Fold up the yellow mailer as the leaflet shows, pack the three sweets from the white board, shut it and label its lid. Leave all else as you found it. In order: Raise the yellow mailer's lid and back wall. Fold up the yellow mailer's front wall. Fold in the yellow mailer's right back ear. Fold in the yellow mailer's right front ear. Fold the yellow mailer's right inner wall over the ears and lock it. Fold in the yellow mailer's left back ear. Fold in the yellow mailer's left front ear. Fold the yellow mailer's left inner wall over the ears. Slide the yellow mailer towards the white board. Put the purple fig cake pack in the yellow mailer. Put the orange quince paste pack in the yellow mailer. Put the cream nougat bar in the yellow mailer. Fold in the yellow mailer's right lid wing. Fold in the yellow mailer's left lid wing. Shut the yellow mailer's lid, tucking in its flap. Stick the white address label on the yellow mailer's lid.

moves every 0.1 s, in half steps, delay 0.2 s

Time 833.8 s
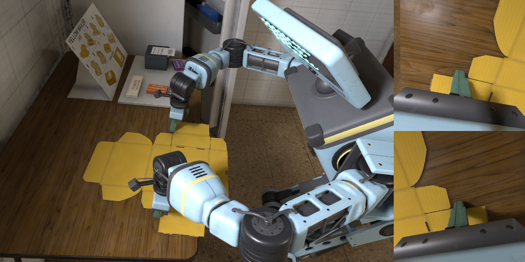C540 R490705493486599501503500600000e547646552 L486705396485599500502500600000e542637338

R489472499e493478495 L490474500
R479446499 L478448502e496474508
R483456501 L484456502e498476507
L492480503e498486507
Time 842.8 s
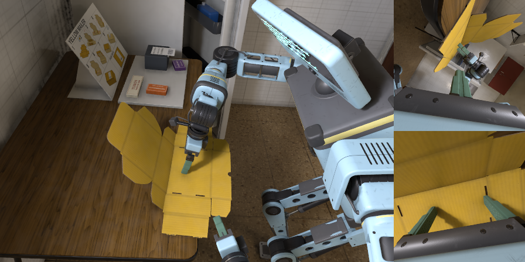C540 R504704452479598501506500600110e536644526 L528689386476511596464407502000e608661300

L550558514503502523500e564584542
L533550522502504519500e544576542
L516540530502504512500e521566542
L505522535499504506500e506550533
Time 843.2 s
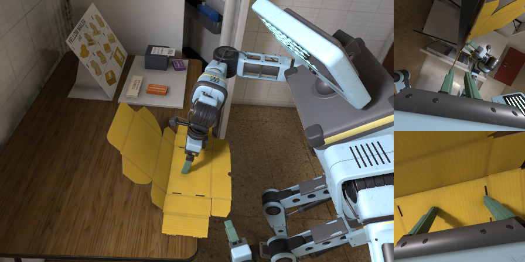C540 R504704452479598501506500600110e536644526 L538700388476505597480402500024e620678307

L498508540
L493500552
L490498564
L490498571
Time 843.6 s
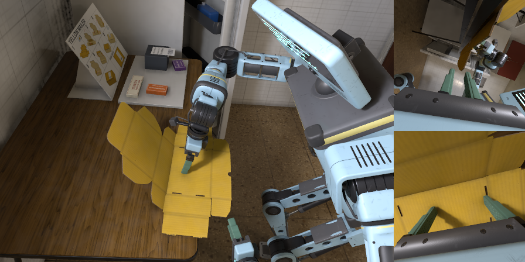C540 R504704452479598501506500600110e536644526 L540706395478503598486401501024e623689314

L489498570
L488496566
L489492557498500494500
L489480534497498467500e450470476
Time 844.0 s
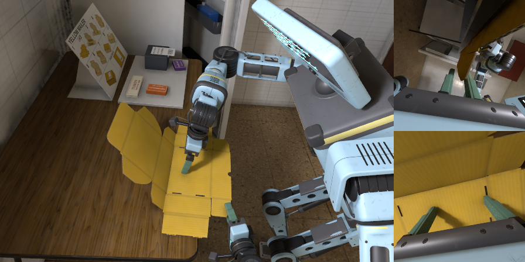C540 R504704452479598501506500600110e536644526 L539705409478503598486401500024e617694318

L487468513496496437500
L483466501495496420500
L479468499494496418500
L474472500493494417500
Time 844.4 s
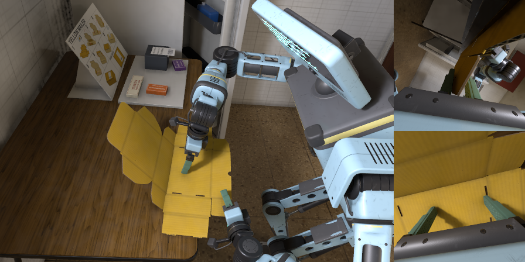C540 R504704452479598501506500600110e536644526 L537701417479510597463407502024e606689314

R501516502 L471474505491494418500
L471482508484492428500
L472488512477490439500
L474492518471490444500
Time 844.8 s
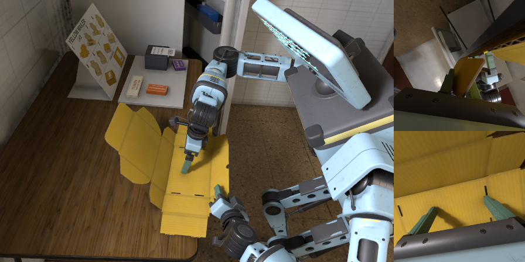C540 R504704452479598501507500600110e536644526 L533696417487526596417445504025e592676309

L477496526464490452500
L483502534457492465500
L489508537450494479500
L491512540445496485500
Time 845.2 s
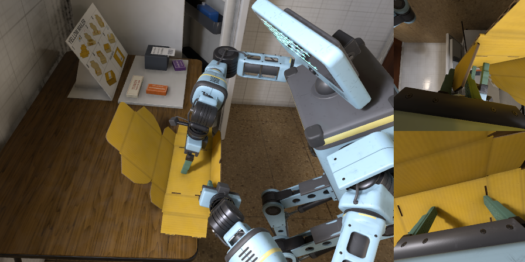C540 R504704452479598501506500600110e536644526 L528694421496548587402483505024e577670312

L492512542444496488500e400474577
L492508532461496493500
L493504513482498496500
L497502502
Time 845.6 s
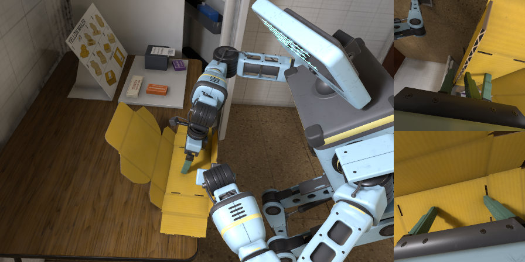C540 R504704452479598501506500600110e536644526 L527696429502577564400498505024e557665325

hold
R503514500500500500460 L498502501500500500476
R503514500500500500460
R503516500500500497460
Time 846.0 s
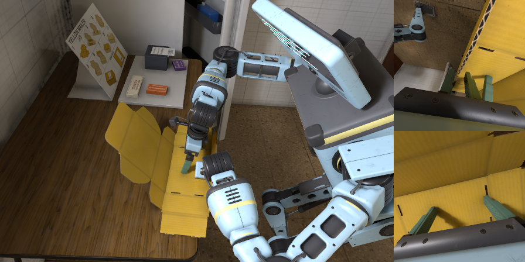C540 R504704452479598501506500600110e536644526 L526697430503582557400500504024e553664329

R500516500500500497460
R498516501500500500460 L497502500
R498516501500500500460
R498516501500500500460
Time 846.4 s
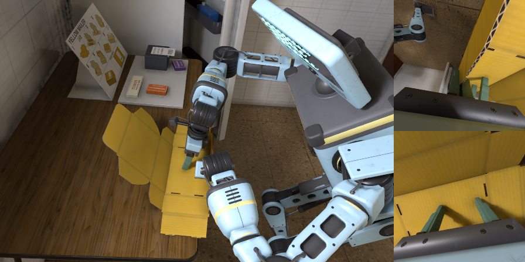C540 R504704452479598501506500600065e536644526 L526696431502582557400500504003e553664329

R500516500500500500463
hold
hold
R500514500
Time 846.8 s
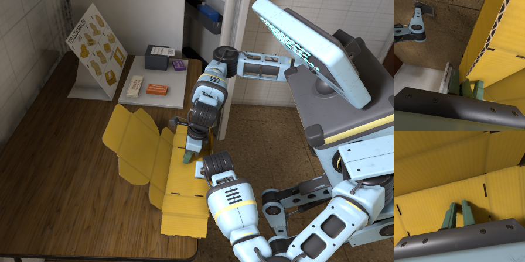C540 R504704452479598501506500600007e536644526 L526696430502582558400500504003e553664329

R505484516493496498500
R512444541481492495500
R510422561473492496500 L500502500
R503432569469492494500e546484606
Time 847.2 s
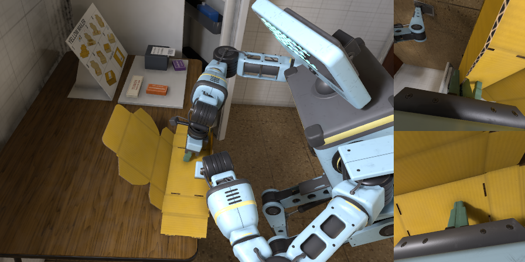C540 R505703453480598499505502600000e536644529 L526696430502582558400500504002e553664329

R489456583465492492500 L501502502499498498500
R476472601460494491500 L498502504499494498500
R466484609456496489500
R461492599454496490500 L500502503499496498500
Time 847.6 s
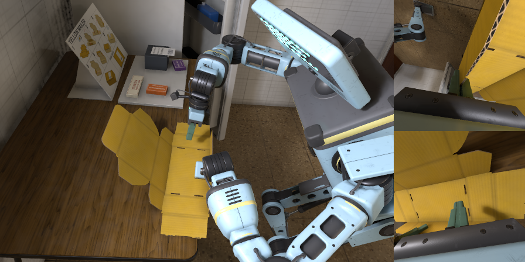C540 R505690468485596476499524597000e546641551 L526696430502582558400500504002e553664329

R450508578457496491500
R435526557460496491500
R427540537462496494500e491542482
R426546526465496495500e473542463
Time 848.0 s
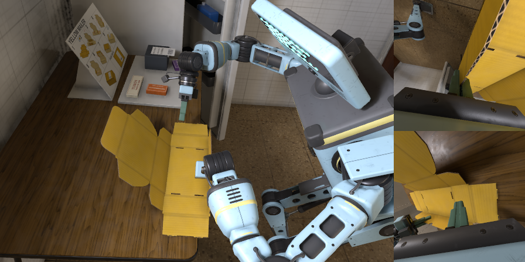C540 R496688489493584446500554584000e560649567 L526696431500582558400500501002e553664329

R438540508471496495500e468540454
R460532485478498497500e475534459
R482520461483500501500e485526471
R497512436484500500500e493524478
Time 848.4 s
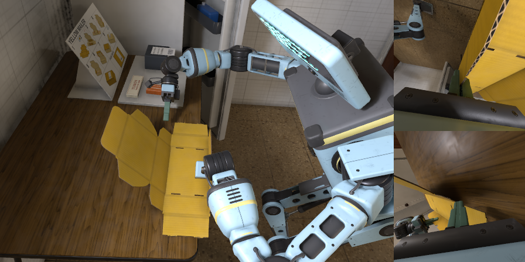C540 R482697495499567426501574567000e556658561 L526696431500582558400500501002e553665329

R515504435489504509500
R530490461499510521500
R550488473505514529500
R553490473510514533500
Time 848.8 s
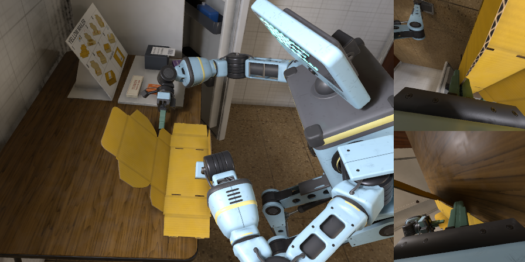C540 R480699485496558419500581558000e555663557 L526696430501582558400501500002e553664329

R548496467518514529500e538468544 L498502507500504503500
R533486471524518530500e520450532
R528478478528518529500
R522480473533516525500
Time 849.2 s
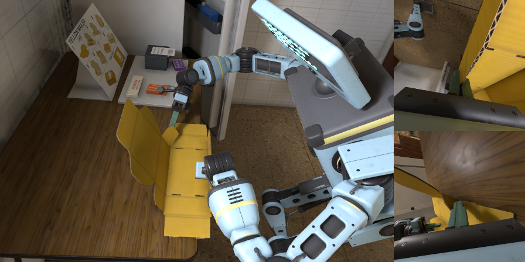C540 R489695481473560425489576565000e565660569 L526696431500582558400500500002e553664329

R512484467536516520500 L498502501
R505488461542518518500
R491492451549520517500
R477502442551520513500
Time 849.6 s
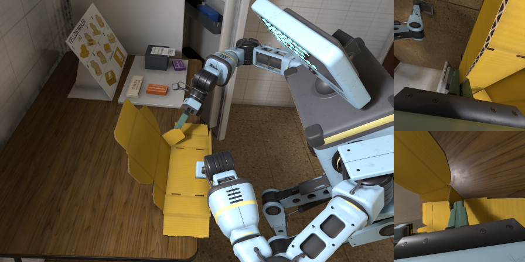C540 R493691475453569445486556582000e563652569 L526696431500582558400500501002e553664329

R463520437544518511500e414488382
R464530445532512508500e438492399
R478520469517506502500e470500442
R502492496505500496500e494494489
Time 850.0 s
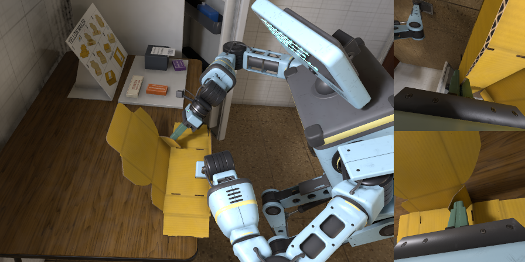C540 R490692463440577477493523597000e546649549 L526696431500582558400500501002e553664329

R528450516494496487500e510472525
R545424525488496479500e518458542
R552432530490496477500
R560460537493494478500
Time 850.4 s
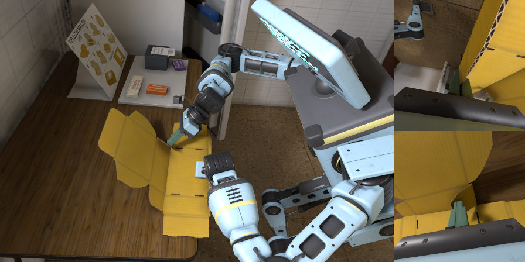C540 R490690460442579483495518598000e543646544 L526696431500582558400500501002e553664329

R577486552493494475500
R593504566493496472500
R602512570492494471500e568500579
R600516561493494472500
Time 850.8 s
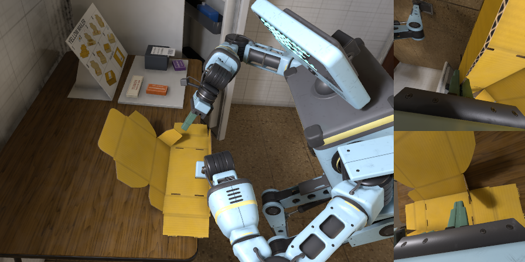C540 R503680468456587475495525597000e549642556 L526696431500582558400499501002e553664329

R592526539496496475500
R581540512498496478500
R572550491499496480500
R552548485500498484500
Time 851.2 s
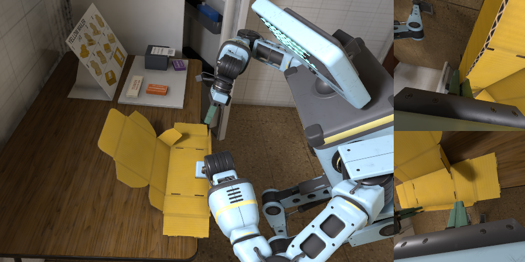C540 R523683481474592470497530595000e562643570 L526696431500582557400499501002e553664329

R518540494500500487500
R479532506500498490500
R447524511501498492500e490504490
R432516501505500493500e473498478
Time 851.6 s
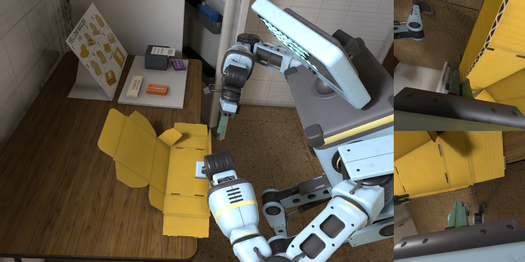C540 R534693479485594470499531595000e563647570 L526696431500582557400499501002e553664329

R430506476509500495500e449496451
R439502452510500497500e437494433
R461500431512500498500
R488500423513502500500
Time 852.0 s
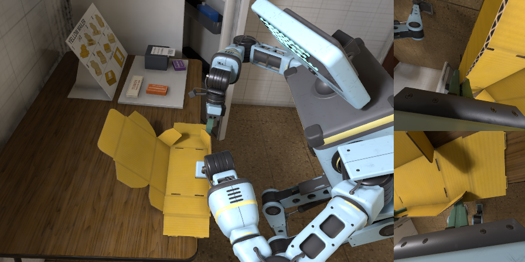C540 R521696478491596472500528596000e557648565 L526696431500582557400500500002e553664329

R519500421511500501500
R533500433507500502500
R524500466504500502500
R508502491
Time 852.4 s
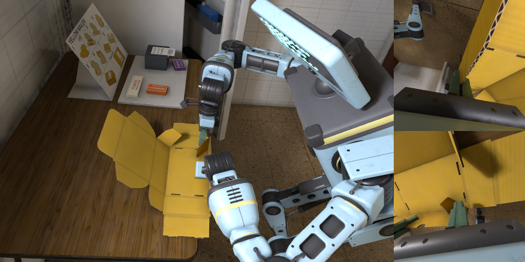C540 R518696463492598481500519598000e545647548 L526696431500582557400499500002e553664329

hold
hold
R494464505499500498540
R488432517497502500540
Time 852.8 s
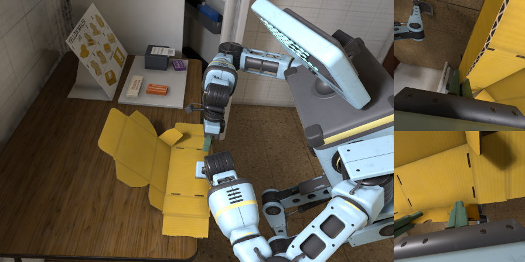C540 R521696459491598483500517599000e542646544 L526696431500582557400499502002e553664329

R495436552491506502540e530470558
R511466585484512502540e562496601
R527488611477518503540e595544623
R538500625474520503540e627576624
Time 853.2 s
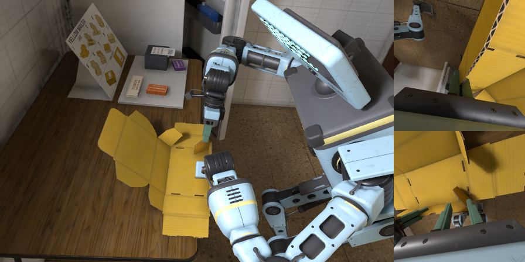C540 R520685466490597479503522598042e545642549 L526696431500582557400500501002e553664329

R542510627475520504540e651560620
R541522616474520506532e666516606
R541530603474520506500
R538536590472520507500
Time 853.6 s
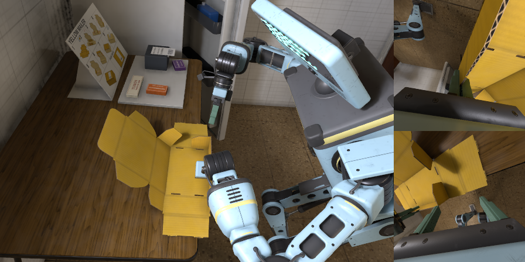C540 R528686492482591463516540590100e570653575 L526696431500582557400499501002e553664329

R536548574469520509500
R535558564466522512500
R527562553467522513500
R518566542470518514500
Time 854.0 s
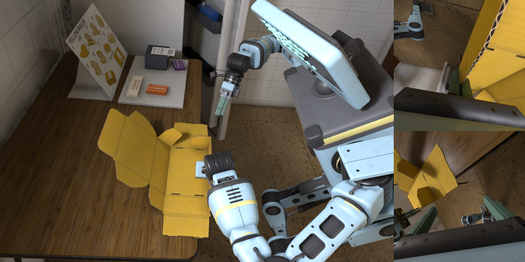C540 R536695510471580447526560576110e606645590 L526696431500582557400499501002e553665329

R506570531476514514500
R496568518484510512500
R491566505491504507500
R488564497492500506500
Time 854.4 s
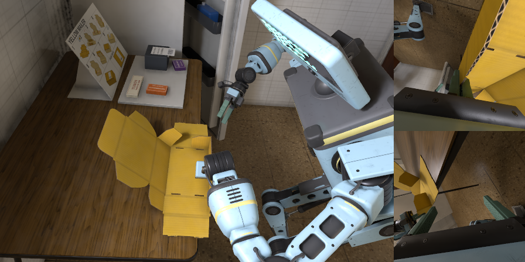C540 R540710518456564437528576559110e620636590 L526696431500582557400499501002e553665329

R480554488493500508500
R473542476495500507500
R468522466
R466504463
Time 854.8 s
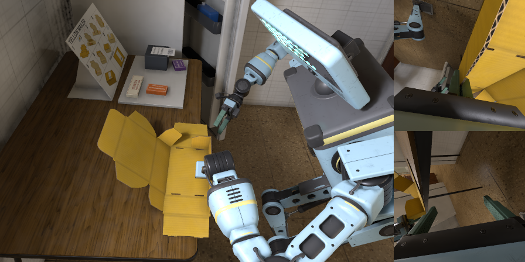C540 R536722516452558434524581554110e614644590 L526696431500582557400500501002e553665329

R469488464
R479466473499498496500
R488440482501496492500
R493418485510492484500
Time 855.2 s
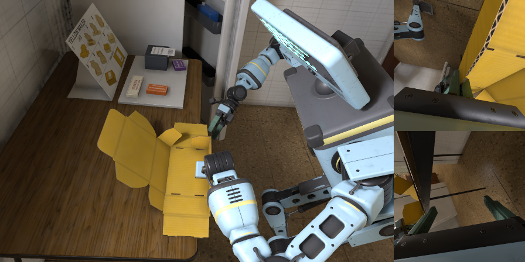C540 R530722508453557433523581553110e606651589 L526696431500582557400500501002e553665329

R489406486525484480500
R472408484537472486500e441488490
R454412480543458494500e400492477
R432422472542444505500
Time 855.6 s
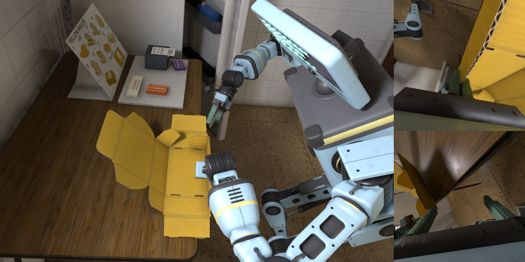C540 R527705505466570437527571565110e605647589 L525696431498582557400499498002e553665329

R420436464531436514500
R415462457503434523500e403506455
R416484452476436527500
R418494448463438527500
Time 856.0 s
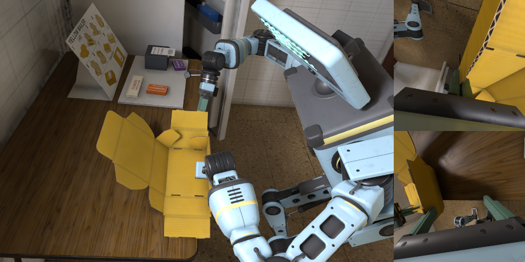C540 R513690499484583447491552585110e581646582 L526696431499582557400499499002e553664329

R420496441458440528500
R432502437452452530500
R447506433445464531500
R463508435451472529500
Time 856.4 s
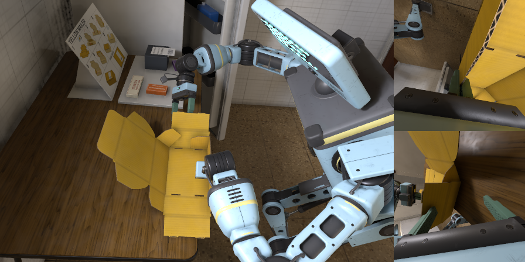C540 R496688488500563422446566553110e565654571 L526696431499582557400499500002e553664329

R478508431461476525500
R495506430478480520500e471528451
R510504436492486516500
R526498456499490524500
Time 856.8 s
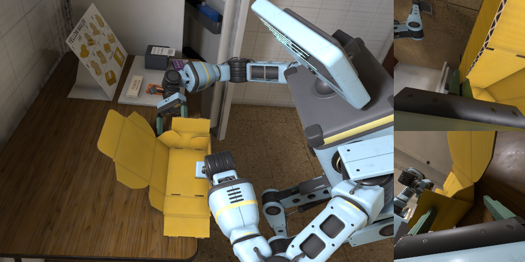C540 R490690473509535407426565518110e557669557 L526696431499582557400499500002e553664329

R540496473499494534500
R549498484500496541500
R553502486498498540500
R550512489499506531500
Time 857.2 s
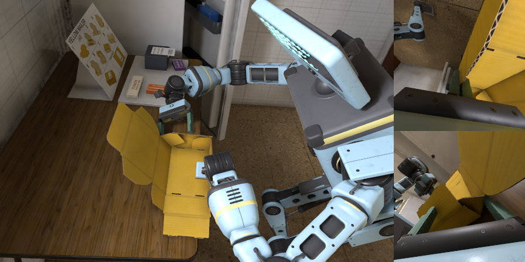C540 R495689465508534406414550511110e556671555 L526697431501582557400500502002e553664329

R543520489502512519500
R526518494502510509500
R513514500504506502500
R506512508513520500500e516470530
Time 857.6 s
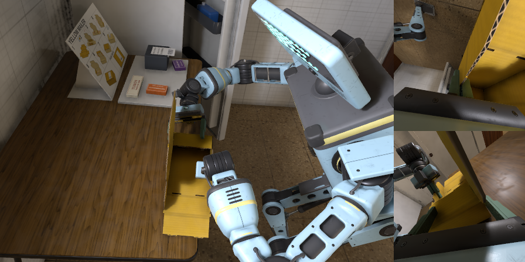C540 R503689463496533406407532516110e565674563 L527697431502582557400501503002e553664329

R505510519522540503500
R506506526522546503500e524426550
R506500523520540502500
R506500521518534501500
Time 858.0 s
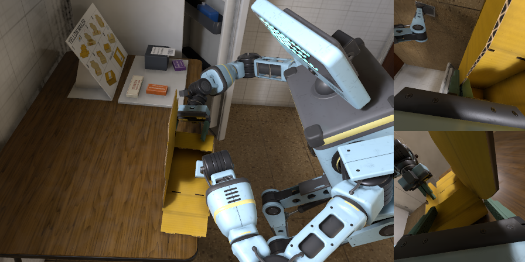C540 R504690465477542412411527536110e569668569 L527697431503582557400501505003e553664330

R508500519519532498500e505460516
R508500519525534493500e495476504
R507500522531538488500e484484492
R509498521535544483500e467488478
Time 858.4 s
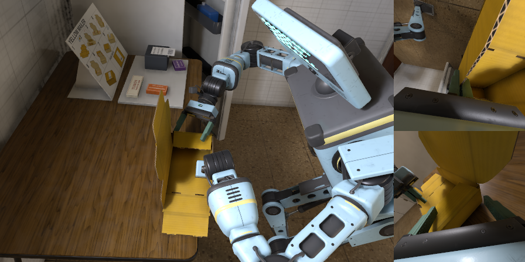C540 R505690469458553426423522560110e571657574 L527696432501582557400500502002e553664330

R510494523539548482500e449480464
R509492521538554480500e436478451
R509494521529562479500e431478435
R510494515522568480500e431482429
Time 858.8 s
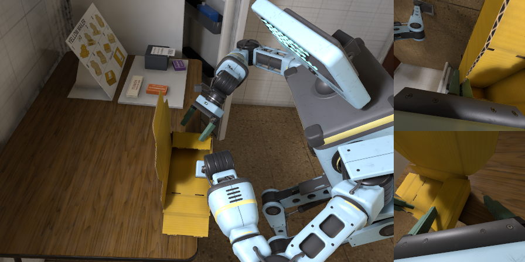C540 R507688473447574458448511585110e564654570 L526696431501582557400500502002e553664329

R507496512518572478500e432484421
R505496506513556484500
R501498504
R498502504502508499500
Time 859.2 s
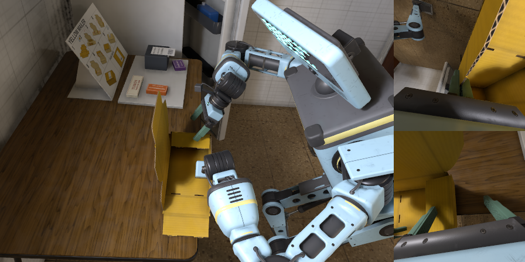C540 R510687476449586496495502600110e550650556 L526696431500582557400499501002e553664329

hold
R498504501500500500460
R493508491501500502460
R486514473502500506460
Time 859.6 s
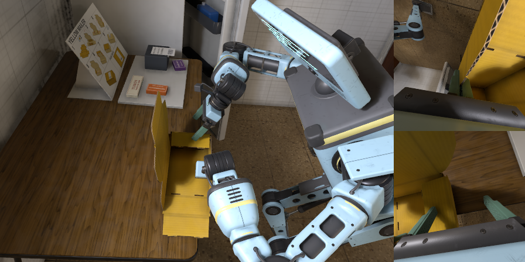C540 R510687476450587500501501600110e547649552 L526696431500582557400499501002e553664329

R475522466503500513500
R466530470501500520500
R462536481499500518500
R459540494502502512460
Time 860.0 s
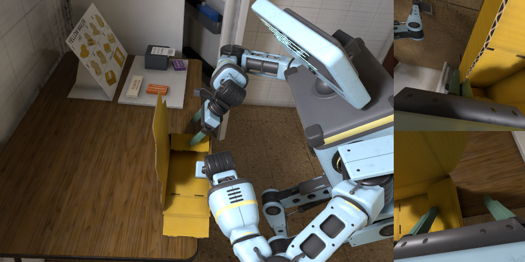C540 R507689471444583500501500600109e545651548 L526696431499582557400499500002e553664329

R461540503502502506461
R472540507e503512500
R482530506e502506503
R491516505
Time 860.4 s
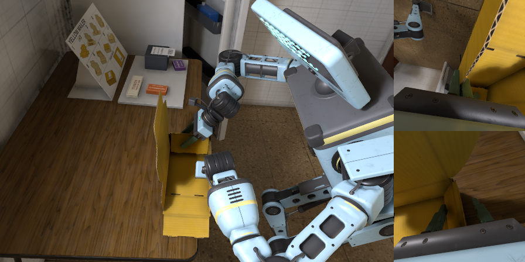C540 R500697469438579501501500600053e544655545 L526696431499582557400499500002e553664329

hold
hold
R498500501500500500460
R498500501500500500460
R498500501500500500460
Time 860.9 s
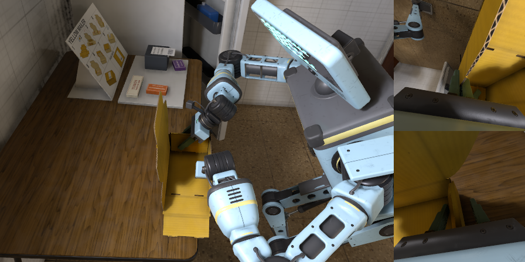C540 R498699469438579501501500600050e545656546 L526696431499582557400499500002e553664329

R498500501500500500473
hold
hold
hold
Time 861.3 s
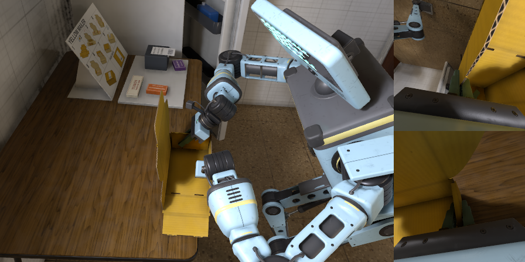C540 R498700469438579500501501600012e545656546 L526696432500582558400499501002e553665329

hold
R498510501501502502497
R498520501
R498530501500500500500
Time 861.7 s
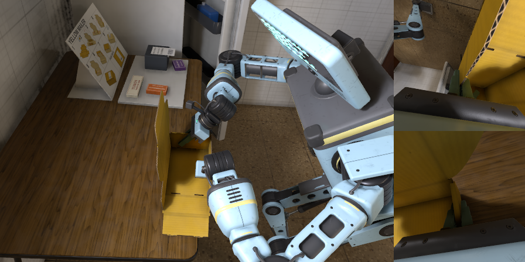C540 R498700469438579500501501600009e545656546 L526696431500582558400499501002e553665329

R498540501
R500542503
R500542503
R500542503
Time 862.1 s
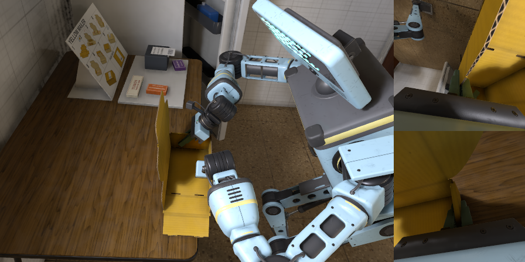C540 R498700469438578500501501600009e545657545 L526696431500582557400499501002e553665329

hold
hold
R500542503502500496503
hold
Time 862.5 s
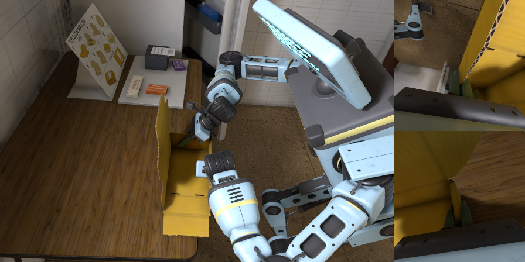C540 R498700469437578500501501600009e545658546 L526696431499582557400499501002e553665329

hold
hold
hold
hold
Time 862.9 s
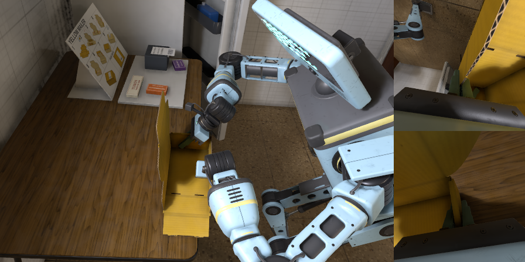C540 R498702469440580500501500600012e545658545 L526696431499582557400499501002e553665329

R494510502501500507494 L499502496500500497510
R494498502 L499496493
R494496502501500507500 L499466473
L499434450502500499500
